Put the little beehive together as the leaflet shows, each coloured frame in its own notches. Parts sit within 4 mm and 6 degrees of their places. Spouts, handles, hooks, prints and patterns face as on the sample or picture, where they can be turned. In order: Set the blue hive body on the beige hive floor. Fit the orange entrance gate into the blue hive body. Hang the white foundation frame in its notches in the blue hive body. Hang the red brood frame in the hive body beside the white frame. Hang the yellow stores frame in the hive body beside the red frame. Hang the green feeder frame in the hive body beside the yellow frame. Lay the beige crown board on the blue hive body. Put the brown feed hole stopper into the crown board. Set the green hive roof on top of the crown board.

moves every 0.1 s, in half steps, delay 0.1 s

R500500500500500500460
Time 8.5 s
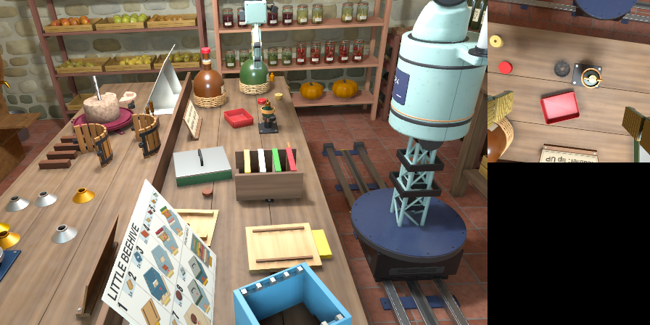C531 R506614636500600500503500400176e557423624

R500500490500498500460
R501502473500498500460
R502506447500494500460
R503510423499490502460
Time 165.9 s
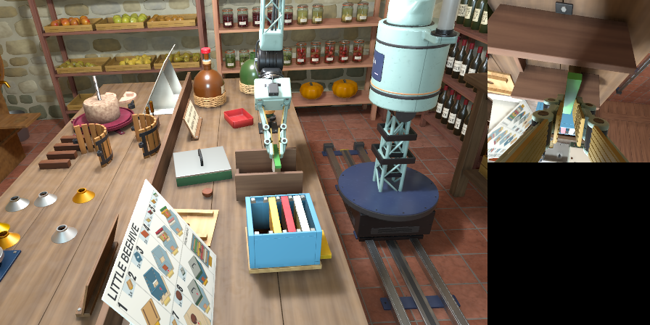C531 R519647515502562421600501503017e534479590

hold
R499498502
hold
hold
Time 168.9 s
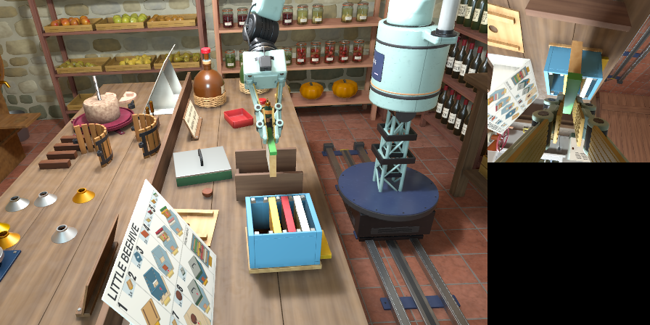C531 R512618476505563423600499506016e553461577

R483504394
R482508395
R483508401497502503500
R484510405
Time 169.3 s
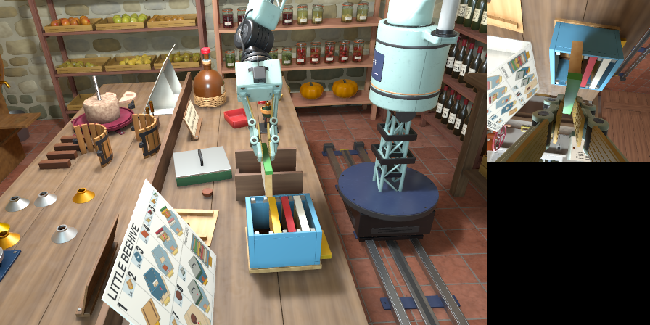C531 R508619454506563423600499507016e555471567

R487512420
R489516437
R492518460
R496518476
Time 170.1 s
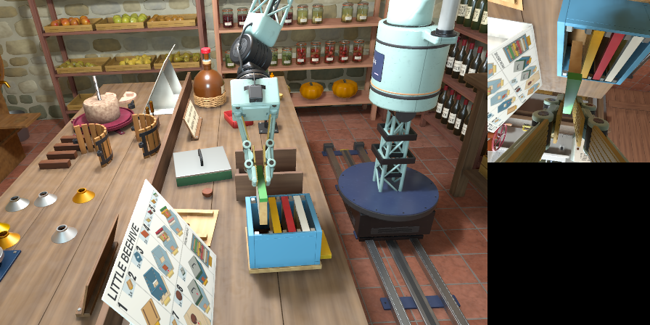C531 R505623439504562422600500506016e556481559

R500512500
R498524499
R500538497
R500544500
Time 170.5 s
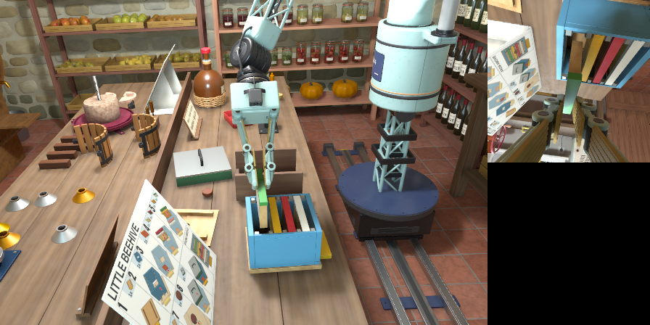C531 R505628439505562422600500506016e555485558

R500558500
R500566500
R500562500
R499548502
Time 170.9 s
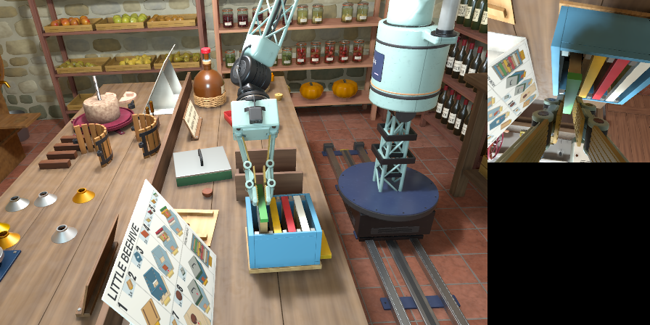C531 R505640439505562422600500506016e553495556

R499532502
R502522501
R502514501
R500514500
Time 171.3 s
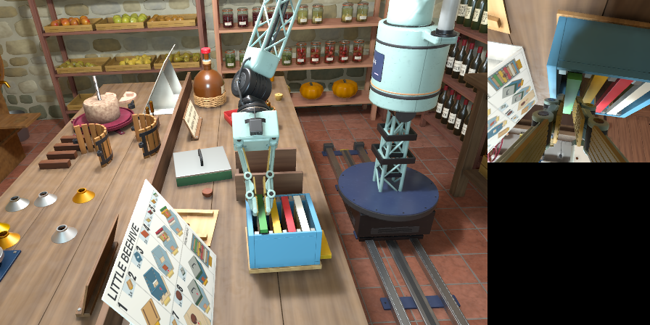C531 R505645439505562422600500506016e552499555

R500514500
R500512500
R500506500
hold
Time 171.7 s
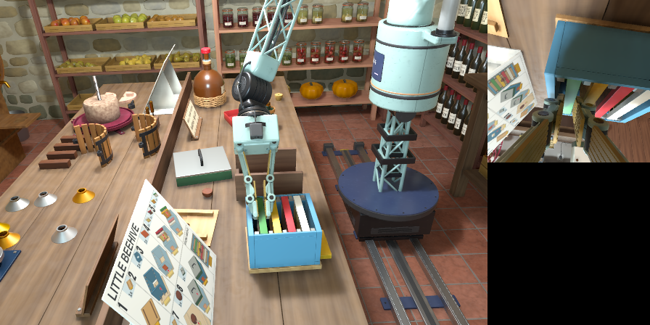C531 R505648439504562422600500506016e552501555

hold
hold
R500502500500500500510
R500502500500500500505
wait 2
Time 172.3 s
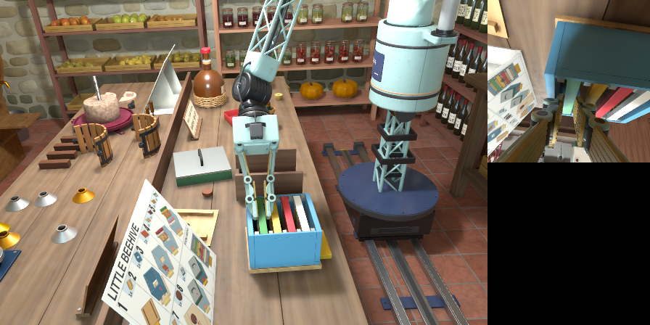C531 R505648439504562422600500506022e552501555

hold
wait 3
R500490500
R500474500
R492454507
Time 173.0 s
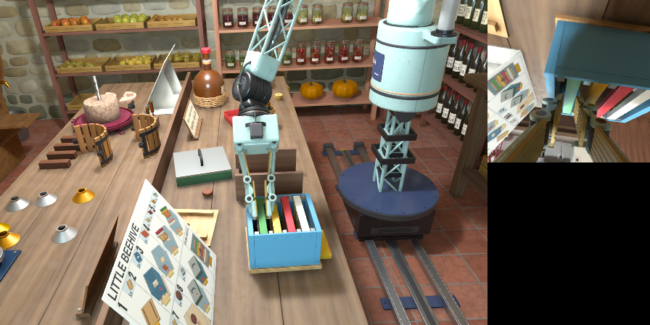C531 R505646439504562422600500506022e552499555

R476440517
R463446524498506499519
R456470529494516495500
R459496528489526494500
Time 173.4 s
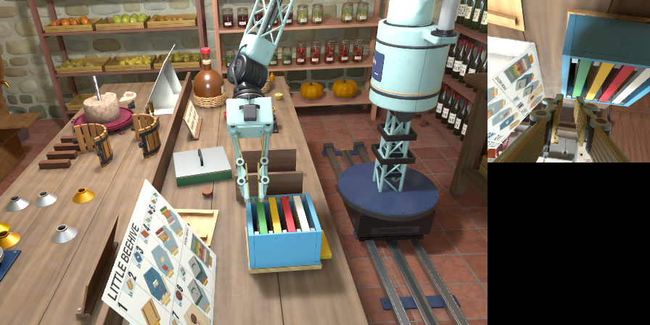C531 R500636443502561421600500502023e551492559

R460506527487534494500
R467508522490538497500
R469512519493540499500
R472512519495540503500
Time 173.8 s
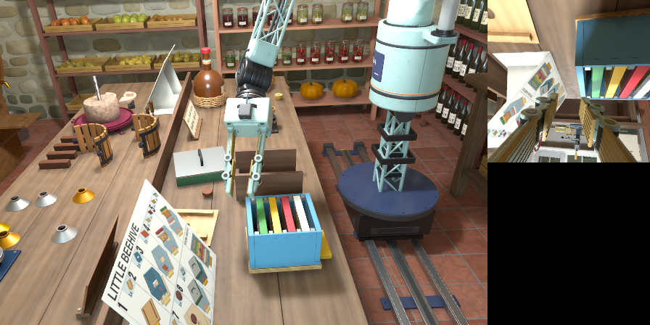C531 R491637448482555418597495476041e551490560

R474514520496540505500
R471516520501542506500
R472516519504542508500
R475514518505542509500
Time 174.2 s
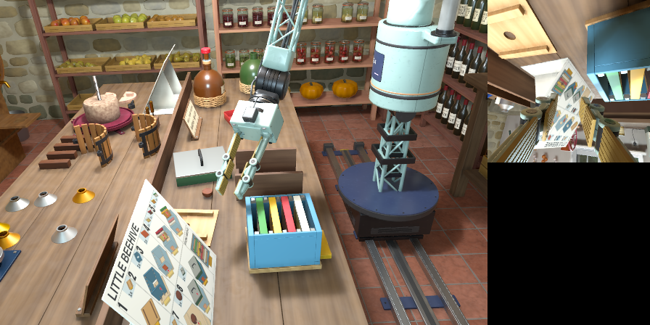C531 R486640452459552425587497451041e557490554

R476516520507542511500
R475518518508542509500
R475518518509542508500
R475516518509542508500
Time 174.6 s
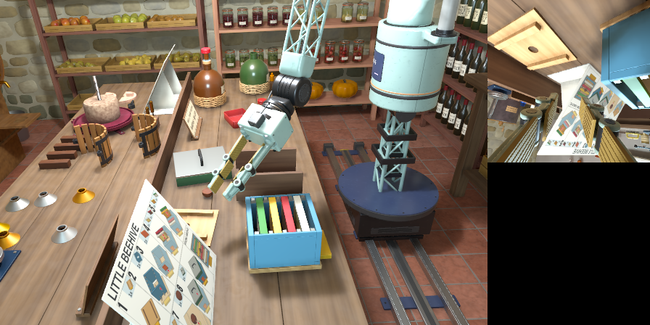C531 R480643456439553441571504430041e565492546

R478514518509544508500
R476516520509544505500
R476518520506544502500
R478518521506544499500
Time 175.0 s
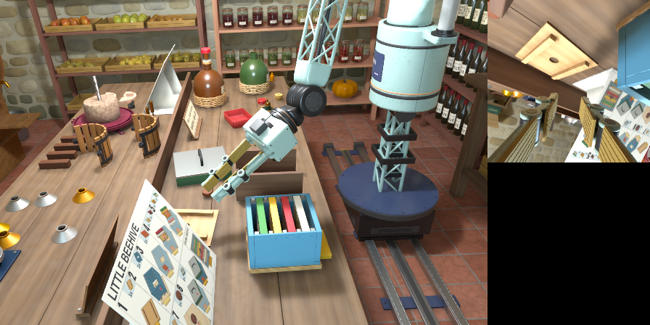C531 R475646460424554463548508413041e572497538

R479518519505544497500
R478518518503542493500
R478520518500540490500
R474518520497538487500
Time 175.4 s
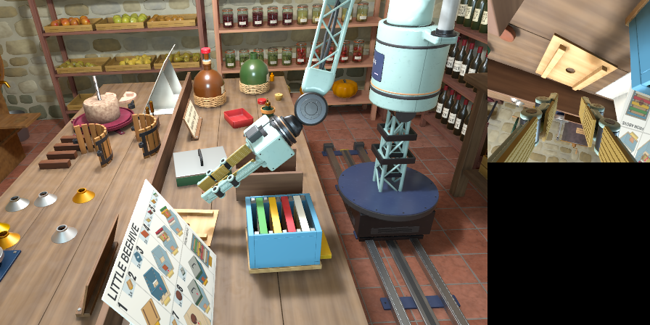C531 R470649465420558486522508403041e576505534

R472520521494538485500
R470524522493534484500
R468524523493530484500
R466530526493522489500
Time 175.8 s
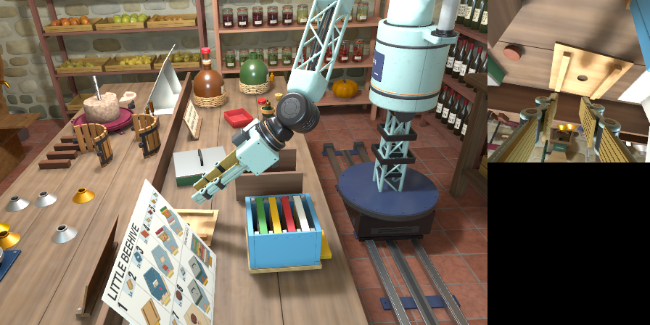C531 R464654469426567503498502400041e573512534

R461534525495514493500
R464536522
R472530516
R487518507
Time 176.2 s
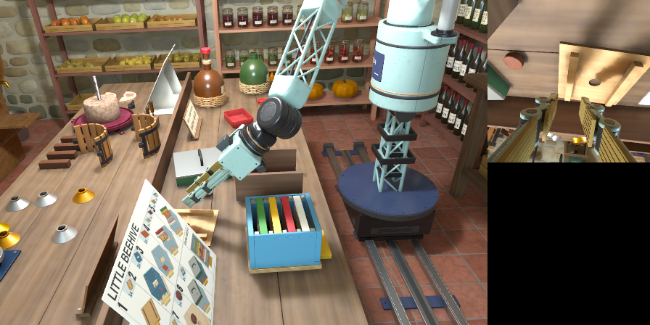C531 R456661474429570507491501400041e567520536

hold
R499502502500500503500
hold
hold
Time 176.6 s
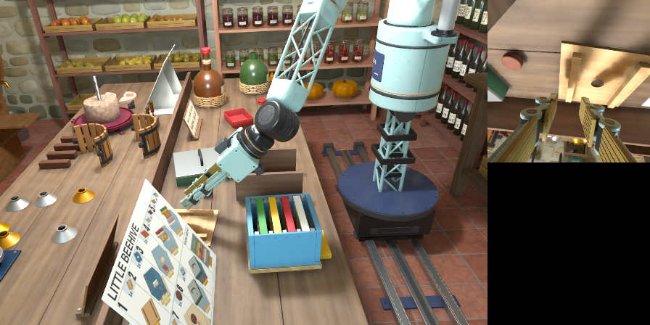C531 R456662474428569506492500400041e567521536

R496512499
R493524499
R490534500
R490528500497500500500
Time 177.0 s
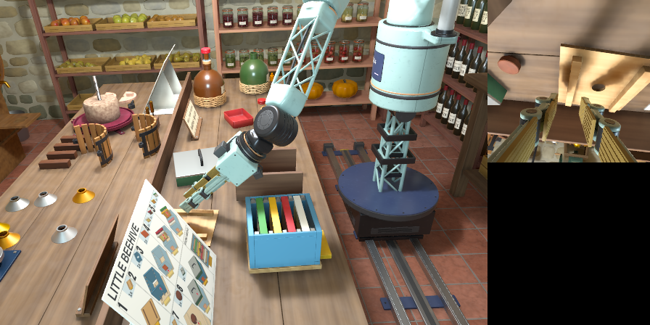C531 R454666474428569507491501400041e566526536

R493528499
R493522499
R496512499
hold
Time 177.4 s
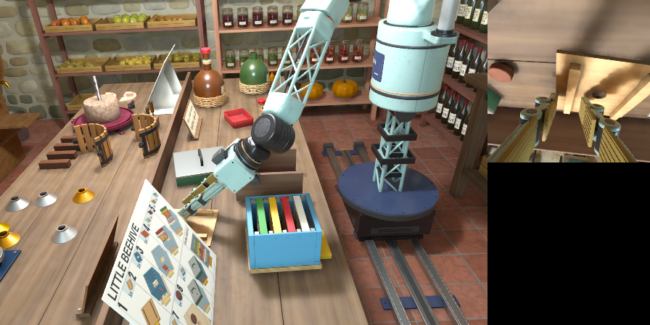C531 R453671474428569506491500400041e565530536

hold
R500498500500498500466
hold
hold
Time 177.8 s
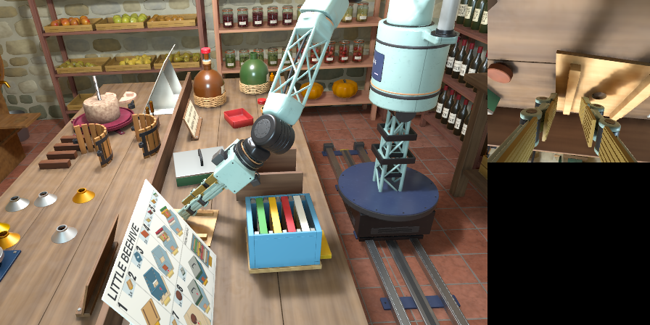C531 R453670474428569505492500400041e565530537

hold
hold
hold
hold
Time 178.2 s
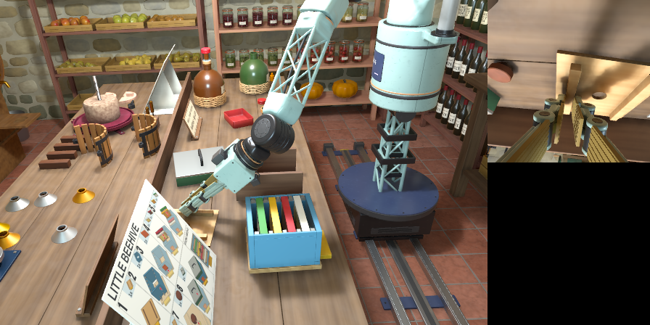C531 R453671474428569505492500400014e565530537

hold
hold
hold
R500484500
R500464500
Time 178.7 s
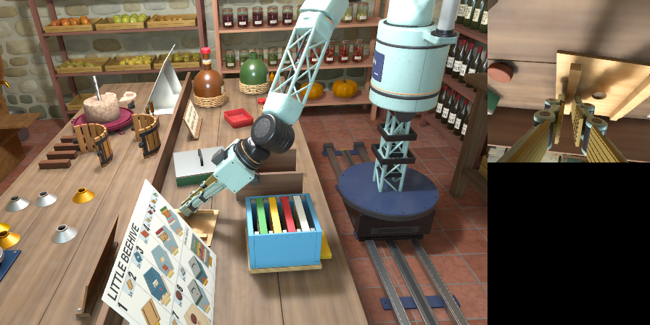C531 R453671474428569505492500400013e565530537

R503434500
R506410499
R513394497
R519388495
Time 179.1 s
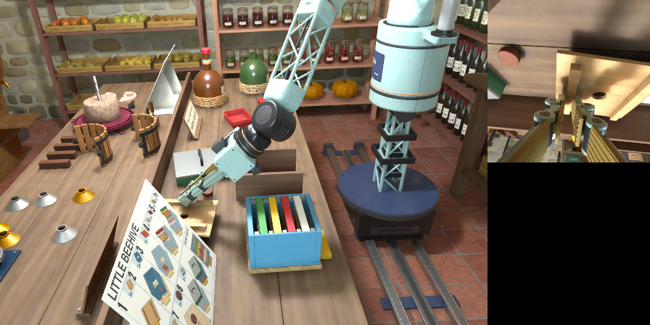C531 R453659474427568504493499400013e566518537

R532390490
R544394484
R562404478
R577420472503498500500
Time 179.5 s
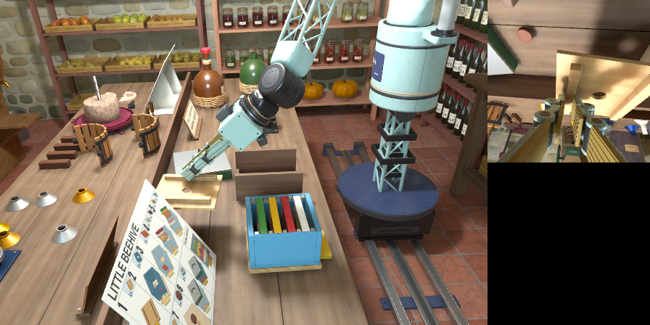C531 R460636472427569504493499400013e572498539

R593444468503496500500
R604466464501494498500
R608486462501492498500
R610500463501490498500
